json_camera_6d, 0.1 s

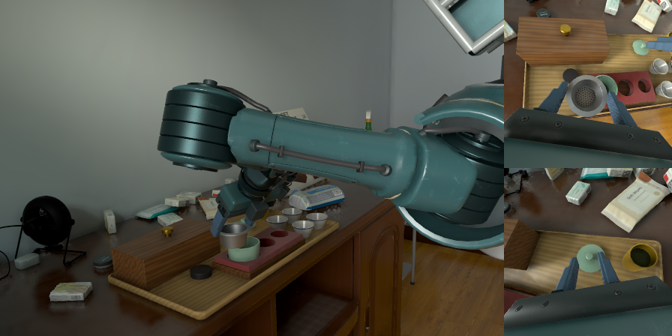R -5 107 1205, -63 69 36, 29 -23 93, 36. L -38 117 909, -33 66 67, 81 -16 56, 73. Base. Camera 438, -4 -97 -22
{"right": {"position": [-0.005, 0.107, 1.205], "rotation": [-0.725, -0.687, 0.056, 0.287, -0.228, 0.930], "gripper": 0.036}, "left": {"position": [-0.038, 0.117, 0.909], "rotation": [-0.482, -0.733, 0.480, 0.810, -0.163, 0.564], "gripper": 0.073}, "base": [0.000, 0.000, 0.000]}

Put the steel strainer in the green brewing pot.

{"right": {"position": [-0.004, 0.107, 1.205], "rotation": [-0.725, -0.686, 0.056, 0.287, -0.228, 0.930], "gripper": 0.036}, "left": {"position": [-0.026, 0.115, 0.917], "rotation": [-0.459, -0.737, 0.495, 0.830, -0.157, 0.535], "gripper": 0.069}, "base": [0.000, 0.000, 0.000]}
